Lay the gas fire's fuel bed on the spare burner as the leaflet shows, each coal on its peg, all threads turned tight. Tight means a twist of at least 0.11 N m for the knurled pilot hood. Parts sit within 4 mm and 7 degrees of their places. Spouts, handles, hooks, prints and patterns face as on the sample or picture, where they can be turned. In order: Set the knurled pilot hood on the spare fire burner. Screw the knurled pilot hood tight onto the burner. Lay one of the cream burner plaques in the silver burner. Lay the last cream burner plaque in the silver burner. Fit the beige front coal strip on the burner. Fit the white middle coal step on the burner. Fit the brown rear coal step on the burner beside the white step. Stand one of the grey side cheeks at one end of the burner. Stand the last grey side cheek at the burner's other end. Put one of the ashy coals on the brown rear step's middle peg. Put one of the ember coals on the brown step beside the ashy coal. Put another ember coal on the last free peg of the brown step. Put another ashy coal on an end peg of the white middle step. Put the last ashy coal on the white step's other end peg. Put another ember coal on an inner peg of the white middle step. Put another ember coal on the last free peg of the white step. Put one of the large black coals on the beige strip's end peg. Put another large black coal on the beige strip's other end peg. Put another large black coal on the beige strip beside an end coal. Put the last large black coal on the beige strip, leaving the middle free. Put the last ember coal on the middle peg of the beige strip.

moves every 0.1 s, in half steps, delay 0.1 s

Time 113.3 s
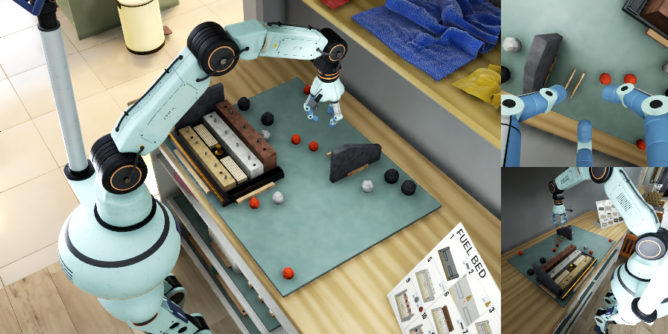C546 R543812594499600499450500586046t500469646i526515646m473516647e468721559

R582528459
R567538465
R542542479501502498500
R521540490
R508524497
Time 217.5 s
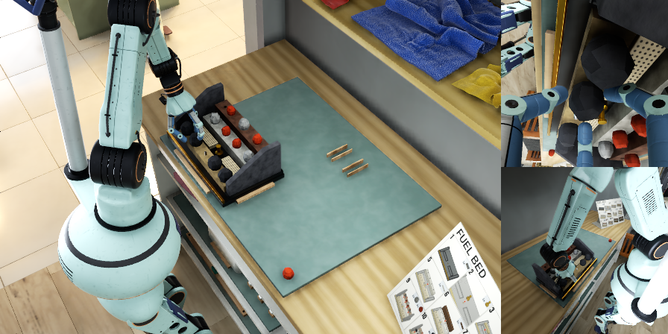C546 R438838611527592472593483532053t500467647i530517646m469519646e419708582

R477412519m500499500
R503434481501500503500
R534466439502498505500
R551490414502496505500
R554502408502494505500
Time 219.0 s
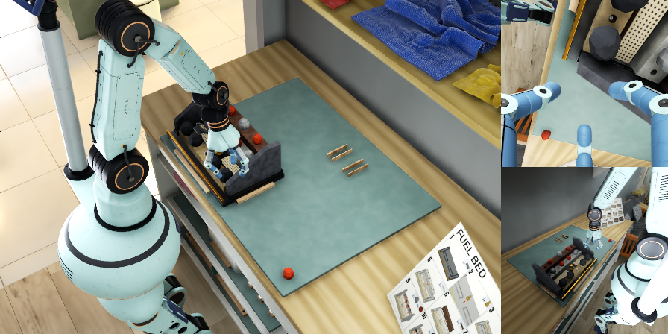C546 R473825556514598485590494543060t500462647i533519646m467519646e423691539

R546510400504492506500
R539512397504492505500
R545512399504494505500
R552508403504494506500
R557508406504492506500
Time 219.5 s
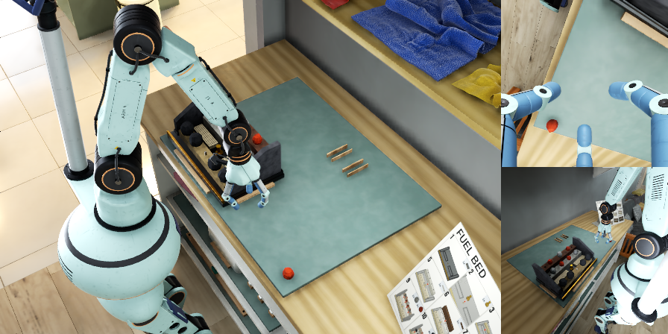C546 R485828529508599492588497548060t500462647i533519646m467519646e431692533

R558508404504492506500
R558510404504494506500
R557512406504494506500
R558522408504494505500
R554534413504494505500
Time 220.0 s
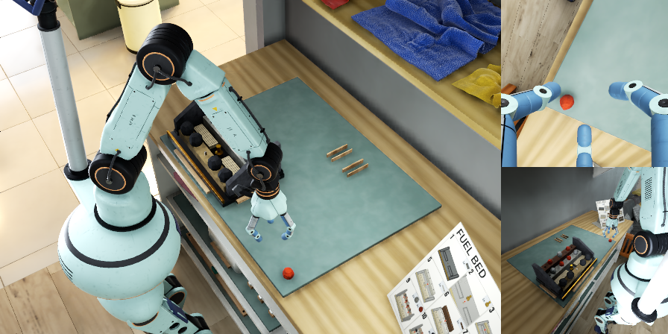C546 R500831504503600498584499554060t500462647i533519646m467519646e446698523

R543552430503496504500
R530562455501498503500
R516560477500498500500
R506548492500498500500
R501526498
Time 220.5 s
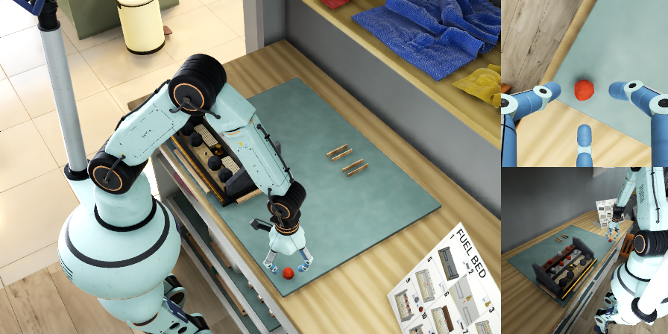C546 R508845490500600501583500556060t500462647i533519646m467519646e462710511

hold
R499500502
hold
R502502501t500505500i496498500m504498500
R503506499
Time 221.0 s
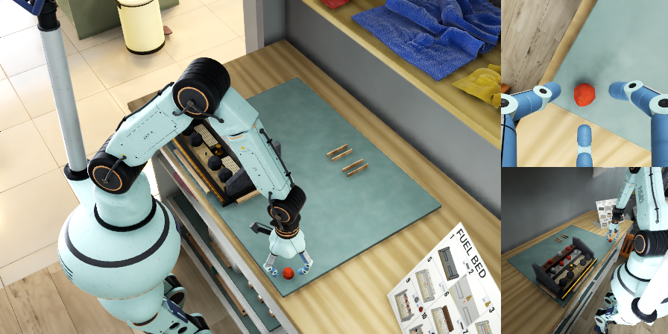C546 R508847490500600500583500557060t500462647i533519646m467519646e464712510

R504510497t500505500
R503510499t500505500i497498500m504498500
R500512500t500505500i497498500
R500512500t500505500i497498500m503498500
R500512500t500505500i497498500m503498500
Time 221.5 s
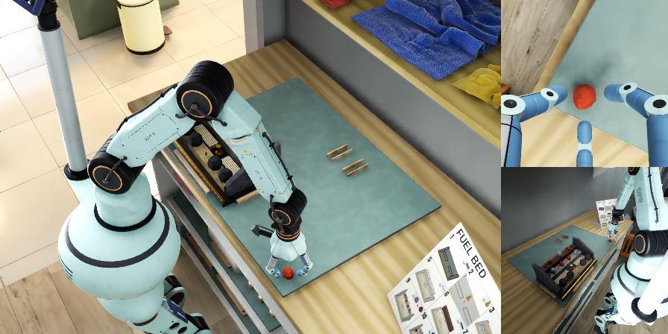C546 R509850490500600500583500557047t500470647i528516646m473516646e466713510

R500514500t500505500i497498500m503498500
R500518500t500505500i497498500m503498500
R500514500t500505500i497498500m503498500
R500508500t500505500i497498500m503498500
R500504500t500505500i497498501m503498501
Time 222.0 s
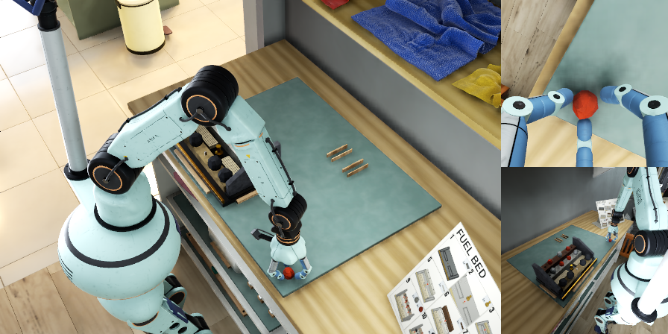C546 R509854490500600500583500556035t500478647i524514646m477513646e468716509

Rt500505500i501501501m499501501
R500502500t500505500m498501500
Rt500505500i502501500
Rt500505500
Rt500505500
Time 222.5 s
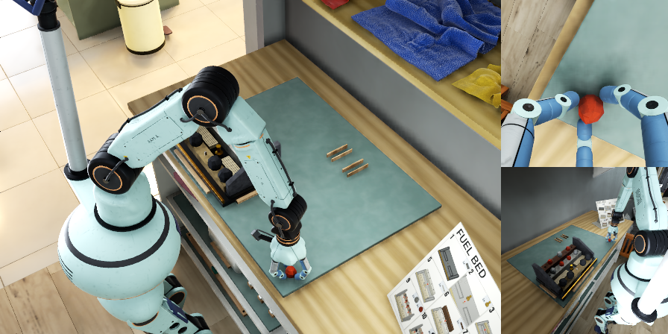C546 R509854490500600500583500556031t500485647i524514647m476514646e469716509

Rt500505500
R500496500t500505500
R500478500t500505500
R498456504t500505500
R488436519t500502499i495497499m504498499
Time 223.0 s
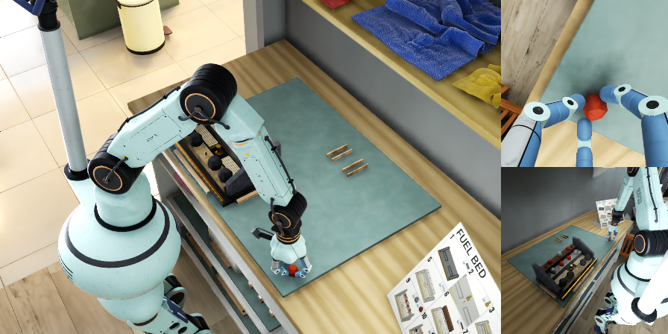C546 R509851490500600500582500557026t500493647i524514647m476514646e468715509

R477424540t500505497i491495497m509495498
R465436563t500501500i495497500m504498500
R455454580t500501501i497498501m503499501
R451472587i498499501m502499501
R448482593502502501500i496498501m503498501
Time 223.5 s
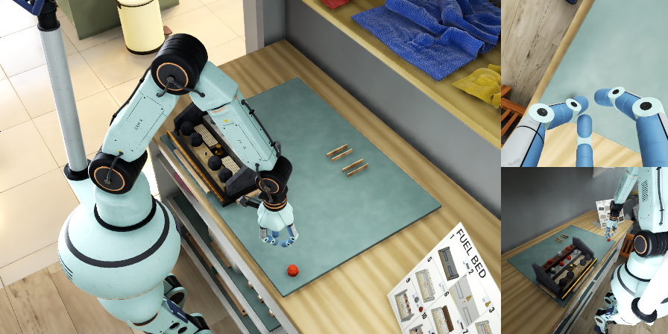C546 R500835505500600500583500557016t500496646i519511647m481511646e453702519

R448488593i495497500m504497500
R448490593502502501500m504497500
R447490594i495497500m505497500
R448488593i495497500m505498500
R450488593502502501500i495497500m505498500
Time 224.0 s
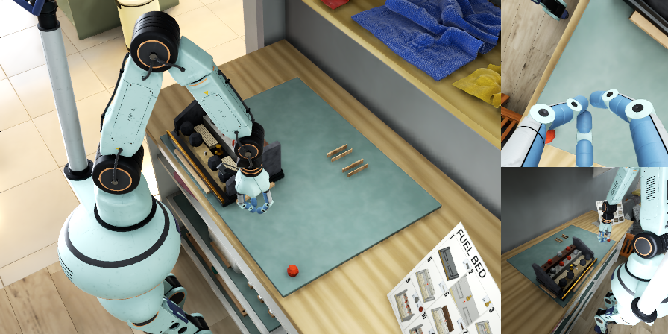C546 R486831531500600500583500555006t500496647i513507647m487507647e440695531

R449490595i495497500m505497500
R449490595i494497500m505497500
R447488594i494497499m505497500
R447488594502502501500m506496499
R448490593t500504498i494496496m505497497
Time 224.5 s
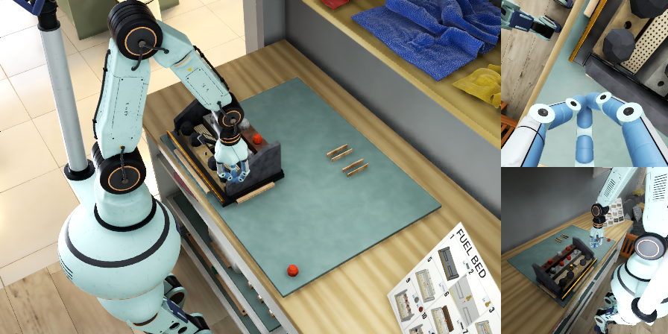C546 R471828556500600499584500554001t500495647i508505648m491505648e429692537

R449490595i493496496m506497496
R448488597
R449490595502502501500
R449492595
R449498595
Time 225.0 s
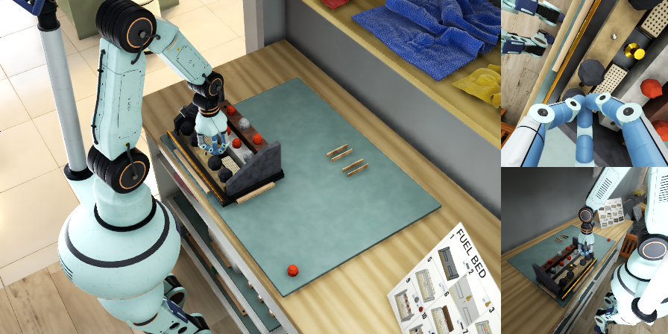C546 R457825582501600499585500553000t500495647i507504648m492505647e423692543

R453510588
R468538558
R489564521i494497496m505497497
R500564504t500504497
R502546501
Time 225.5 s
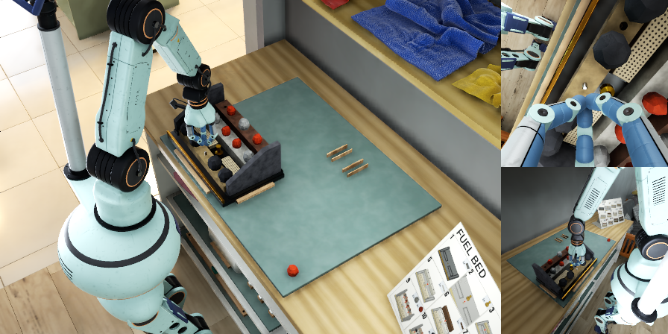C546 R449834596500600499585500553000t500495647i507504647m492505647e427696556

R500524500502500501500t500503498i494497497
Rt500503498
Rm504498497
R500500500
hold
Ri495498497
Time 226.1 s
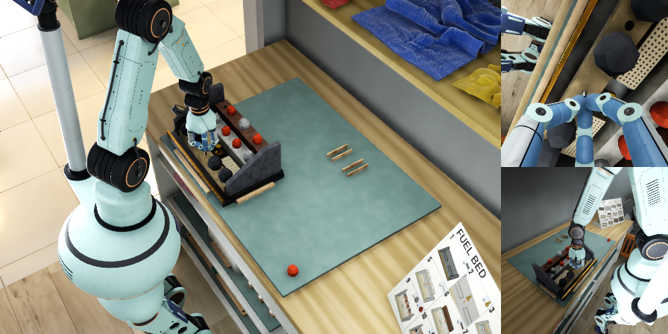C546 R449839596500600500585500553000t500495646i507505647m492505646e430699561

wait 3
R500476500t500502498m504498498
R502450496t500495500i501501499m499501500
R515442476t500483501i513508501m487508501
R529448452t500474501i522513501m479512501
R542466431t500478500i521512500m480512500
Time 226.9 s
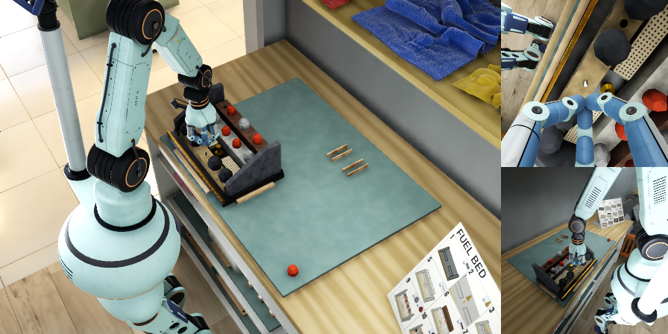C546 R450830594500600500585500553006t500490646i509506646m491506646e426695553

R549486417t500485500m487507500
R553498415
R554504411t500497500i502501500
R554506411498498499500
R555506409
